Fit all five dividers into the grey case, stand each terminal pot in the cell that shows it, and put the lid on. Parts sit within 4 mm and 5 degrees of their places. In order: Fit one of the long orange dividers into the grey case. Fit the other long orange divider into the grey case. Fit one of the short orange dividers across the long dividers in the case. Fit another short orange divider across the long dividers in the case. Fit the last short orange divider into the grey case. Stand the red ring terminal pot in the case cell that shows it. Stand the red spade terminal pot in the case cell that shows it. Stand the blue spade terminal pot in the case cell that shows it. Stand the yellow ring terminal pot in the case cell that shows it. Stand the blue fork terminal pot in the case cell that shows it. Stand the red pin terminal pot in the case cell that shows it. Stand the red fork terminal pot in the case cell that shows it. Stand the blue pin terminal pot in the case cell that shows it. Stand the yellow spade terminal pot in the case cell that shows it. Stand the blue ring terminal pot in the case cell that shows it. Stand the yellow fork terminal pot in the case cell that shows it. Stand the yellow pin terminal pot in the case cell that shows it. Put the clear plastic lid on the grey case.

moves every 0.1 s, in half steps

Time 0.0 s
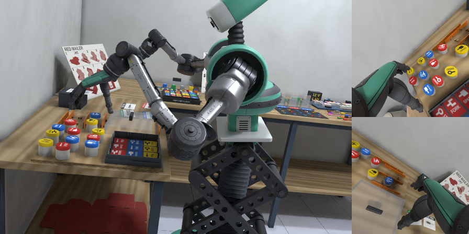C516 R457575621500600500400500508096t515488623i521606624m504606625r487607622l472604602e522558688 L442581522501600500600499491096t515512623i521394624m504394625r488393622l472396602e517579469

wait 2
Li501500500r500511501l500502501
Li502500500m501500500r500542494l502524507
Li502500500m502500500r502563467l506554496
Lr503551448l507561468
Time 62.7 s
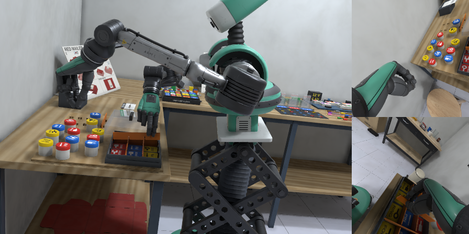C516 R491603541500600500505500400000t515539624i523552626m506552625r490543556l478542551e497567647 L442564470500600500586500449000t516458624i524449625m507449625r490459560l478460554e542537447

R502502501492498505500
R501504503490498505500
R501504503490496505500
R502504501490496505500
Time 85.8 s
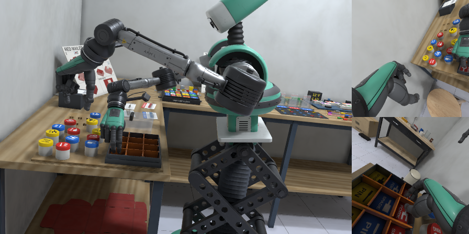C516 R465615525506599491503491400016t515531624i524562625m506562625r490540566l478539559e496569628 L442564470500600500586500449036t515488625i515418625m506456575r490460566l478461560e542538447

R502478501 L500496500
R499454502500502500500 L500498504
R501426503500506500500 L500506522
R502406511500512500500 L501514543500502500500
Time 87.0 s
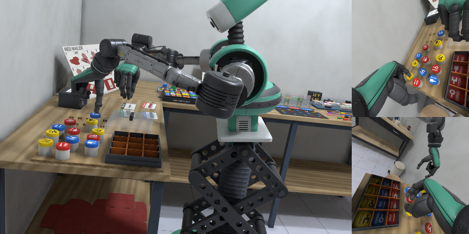C516 R467574557501600492466493406016t515531624i524562625m506562625r490540566l478539559e497552659 L441578512500600500580500440036t515488625i515418625m506456575r490460566l478461560e531542450

R508466605504526498500e542478586 L497546590500506500500
R507470607503526499500e550478585 L498554589500508500500
R508474610503524499500e560482584 L499560583502508501500
R508478610504524498500 L500566574502508501500
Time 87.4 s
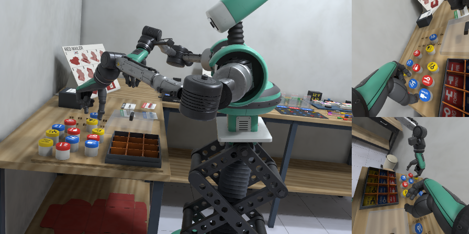C516 R469568580499600493449494414016t515531624i524562625m506562625r490540566l478539559e508548677 L441589530500600500576500436036t515488625i515418625m506456575r490460566l478461560e521546454

R508478610504524498500 L499566557502506501500
R508482610504526498500 L498564539500504500500
R507484611503526499500 L499548521500504500500
R509486612503524499500 L500530507
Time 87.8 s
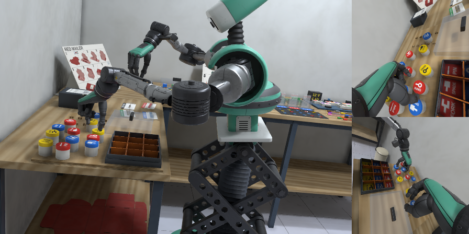C516 R471564603498600495434495425016t515531624i524562625m506562625r490540566l478539559e524546692 L441601537501600500574500433036t515488625i515418625m506456575r490460566l478461560e516550458

R509488612504524498500 L502514501
R509490612504524498500 L500506500
R510492611504526498500 L500502500
R510494611503526499500
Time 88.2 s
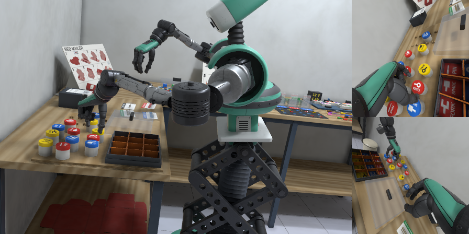C516 R473562626499600497421497438016t515531624i524562625m506562625r490540566l478539559e544543701 L441603537500600500574500433036t515488625i515418625m506456575r490460566l478461560e515551458

R507494611503524499500
R507498611503524499500
R507500611504526498500
R509502608502526497500
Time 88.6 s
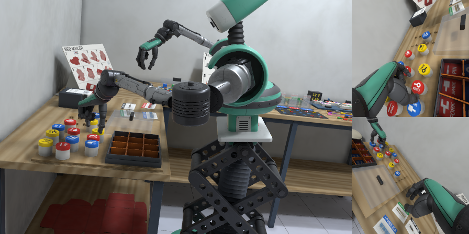C516 R474562650499600499412499453016t515531624i524562625m506562625r490540566l478539559e564537703 L441603537500600500574500433036t515488625i515418625m506456575r490460566l478461560e516551458

R508504602501524498500e564486496
R506508587503520499500e551492495
R504508560503514499500 L500500500
R503510533501508498500
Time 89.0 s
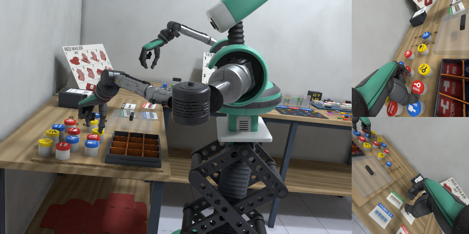C516 R476564666500600500406500465016t515531624i524562625m506562625r490540566l478539559e575535702 L441603537500600500574500433036t515488625i515418625m506456575r490460566l478461560e516551458

R501506517
R499502509502502501500
R501500503
hold
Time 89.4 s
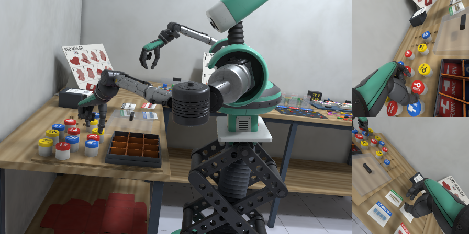C516 R476564667499600500406500466016t515531624i524562625m506562625r490540566l478539559e576534702 L441603537500600500574500433036t515488625i515418625m506456575r490460566l478461560e516551458

hold
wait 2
L501508498
L502520497
L502530497
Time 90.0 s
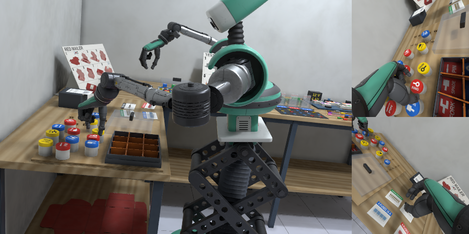C516 R476564667499600500406500466016t515531624i524562625m506562625r490540566l478539559e576534702 L441605537500600500574500433036t515488625i515418625m506456575r490460566l478461560e516552458

L501532498
L500528500
L500522500
hold
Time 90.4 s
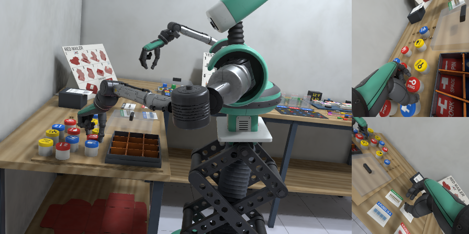C516 R476564667500600500406500466016t515531624i524562625m506562625r490540566l478539559e576534702 L441611537501600500574500433036t515488625i515418625m506456575r490460566l478461560e516553458

L500502500
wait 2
Lt500495500i500505500
hold
Lt500495500i500505500
Lt500496500i500505500
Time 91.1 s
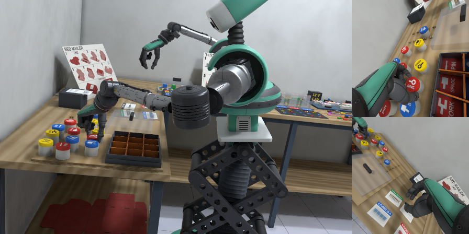C516 R476564667499600500406500466016t515531624i524562625m506562625r490540566l478539559e576534702 L441611537500600500574500433028t515483625i515424625m506456575r490460566l478461560e516553458

Lt500496500i500505500
Lt500496500i500505500
Lt500498500i500502500m500500499
Lt500493499i501506499m500500498r500500498l501500498
Lt500489498i501511498m500500497r500500497
Lt500489498m500500497r500500497l501500497
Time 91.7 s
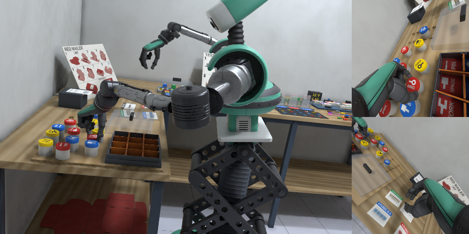C516 R476564667499600500406500466016t515531624i524562625m506562625r490540566l478539559e576534702 L441611537500600500574500433025t515481625i516426625m506456573r490460565l479461559e516553458

L500490500t501487498i501512498m500500497r500500497
L500476500i501513498m500500497r500500497l501500497
L500456500m500500497r500500497
L502440501m500500497r500500497l500500498
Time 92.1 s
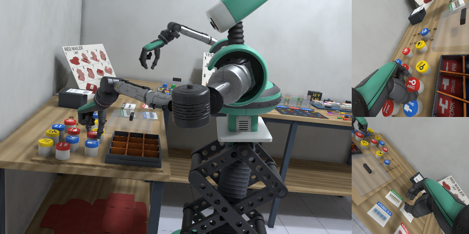C516 R476564667500600500406500466016t515531624i524562625m506562625r490540566l478539559e576534702 L441606537500600500574500433025t515481625i515427626m506456569r490460561l479461555e516552458

L503438499m500500497r500500497l500500498
L508450495
L522468484m500500497r500499498l500499498
L544480469
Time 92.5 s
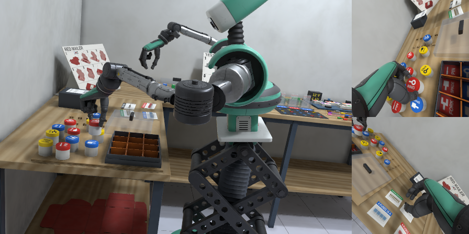C516 R476564667500600500406500466016t515531624i524562625m506562625r490540566l478539559e576534702 L443596535500600500574500433025t516481625i515427626m506456566r490460558l479460553e518549456

L564490453
L574498443500502500500t500488498m500499498r500499499l500499499
L574504443
L567510451
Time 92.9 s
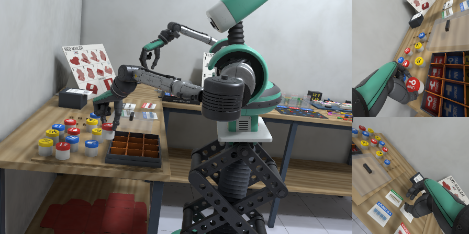C516 R476564667499600500406500466016t515531624i524562625m506562625r490540566l478539559e576534702 L457595524500600501574501432025t515481625i515427626m506455563r490459557l478459552e535543449

L553514462498500499500r499499499l500499499
L531516477
L515514488
L506510494
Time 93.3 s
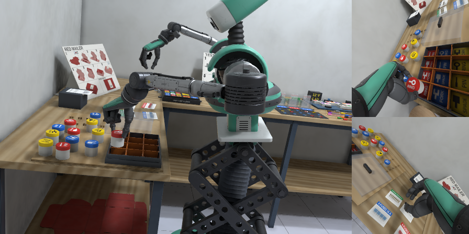C516 R476564667499600500406500466016t515531624i524562625m506562625r490540566l478539559e576534702 L465598519500600500574500433025t515481625i515427626m506455563r490458556l478458551e545538447

L504504498
hold
hold
hold
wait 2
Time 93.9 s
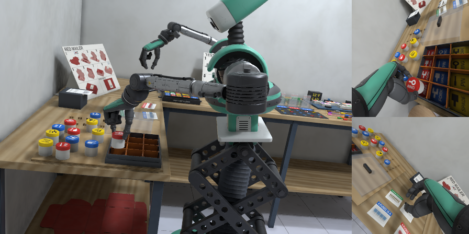C516 R476564667499600500406500466016t515531624i524562625m506562625r490540566l478539559e576534702 L465599518500600500574500432025t515481625i515427626m506455563r490458556l478458551e546538447

L500512500
L500526500
L500538500
L498542499
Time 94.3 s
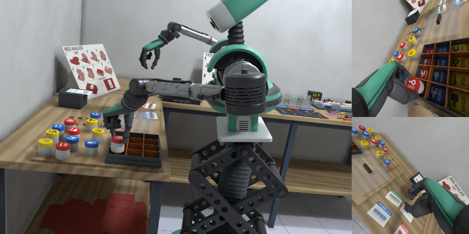C516 R476564667499600500406500466016t515531624i524562625m506562625r490540566l478539559e576534702 L465603519500600500574500432025t515481625i515427626m506455563r490458556l478458551e545539447

L498538499
L500526500
L502514501
hold
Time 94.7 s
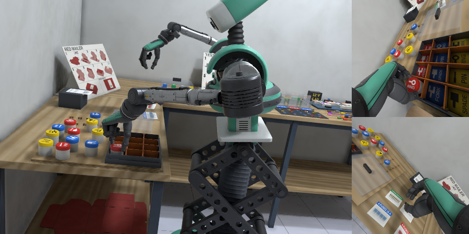C516 R476564667499600500406500466016t515531624i524562625m506562625r490540566l478539559e576534702 L465610518500600500574500432025t515481625i515427626m506455563r490458556l478458551e543540447

hold
hold
Lt500494499i501506499
Lt499500500i500501500
Lt500501500i500499500
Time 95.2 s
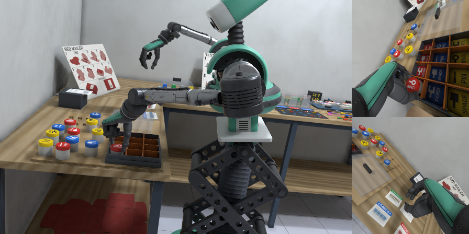C516 R476564667499600500406500466016t515531624i524562625m506562625r490540566l478539559e576534702 L465610518500600500574500432026t515482625i515426626m506455563r490458556l478458551e543540447

Lt500501500i500498500
Lt500502500i500498500
Lt500503500i500497500
Lt500507500i500493500m500501504r500501504l500501503
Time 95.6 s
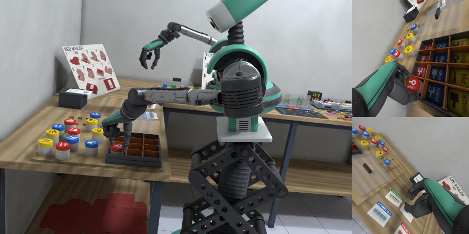C516 R476564667499600500406500466016t515531624i524562625m506562625r490540566l478539559e576534702 L465610518500600500574500432031t515485625i515423626m506455563r490458556l478458551e543540447

Lt500505500m500502507
Lt500503500m500502508r501503504l501502506
Lm500500506r500501505l500501503
L500490500m500499505l500500503
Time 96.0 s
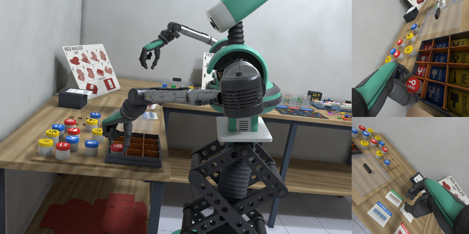C516 R476564667499600500406500466016t515531624i524562625m506562625r490540566l478539559e576534702 L465610518500600500574500432037t515489625i515417626m506457572r490461562l478460556e543540447

L500472500r500499503l500500502
L495458504r500500502
L485456509500502500500r500500502
L460464525500504500500t500499500l501500501
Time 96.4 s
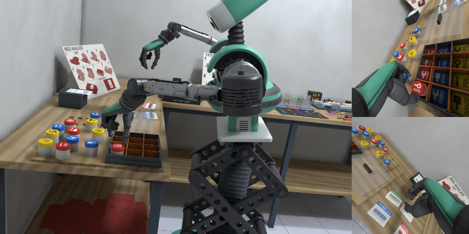C516 R476564667499600500406500466016t515531624i524562625m506562625r490540566l478539559e576534702 L463601520500600500573500432038t515489625i515417626m506456574r490460565l478460558e543539447

L431476544500506500500
L411486557500508500500e395542530
L403492562500508500500l500501501e390536541
L402496563502508501500
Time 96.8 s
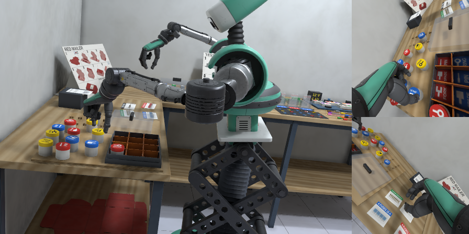C516 R476564667500600500406500466016t515531624i524562625m506562625r490540566l478539559e576534702 L445599532501600500569499428037t515489625i515417626m506456574r490460566l479461559e524547453

L404502564502508501500
L406504561501506503500
L411510557501506503500
L429514545499506502500
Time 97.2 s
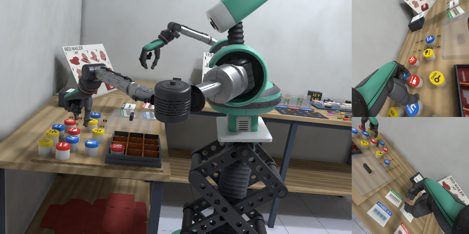C516 R476564667499600500406500466016t515531624i524562625m506562625r490540566l478539559e576534702 L426600544501600500565500424037t515489625i515417626m506456574r490460566l478461560e504553466

L456516529
L477514514
L490510505502500501500
L494504501
